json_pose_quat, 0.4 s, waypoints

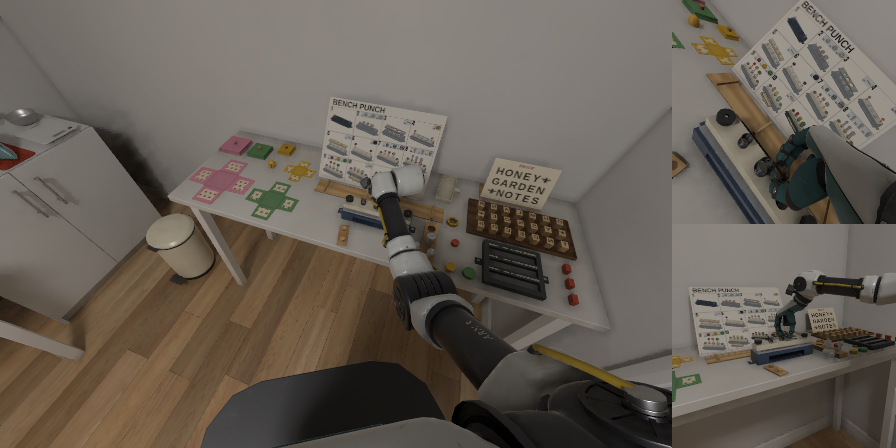R 651 -281 884, 3 -1 -100, 99 -17 3, 27, tips 15 25 125, 24 67 125, 6 67 126, -10 41 66, -22 39 59. Base. Camera 71 -16 1517, 63 -11 -77, -17 -99 0
{"arm": {"position": [0.651, -0.281, 0.884], "rotation": [0.012, 0.764, 0.645, 0.010], "gripper": 0.027, "thumb": [0.015, 0.025, 0.125], "index": [0.024, 0.067, 0.125], "middle": [0.006, 0.067, 0.126], "ring": [-0.010, 0.041, 0.066], "little": [-0.022, 0.039, 0.059]}, "base": [0.000, 0.000, 0.000]}

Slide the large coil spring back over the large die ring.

{"arm": {"position": [0.649, -0.282, 0.885], "rotation": [0.013, 0.766, 0.642, 0.011], "gripper": 0.010, "thumb": [0.016, 0.036, 0.122], "index": [0.024, 0.064, 0.124], "middle": [0.006, 0.061, 0.124], "ring": [-0.010, 0.041, 0.063], "little": [-0.021, 0.040, 0.057]}}
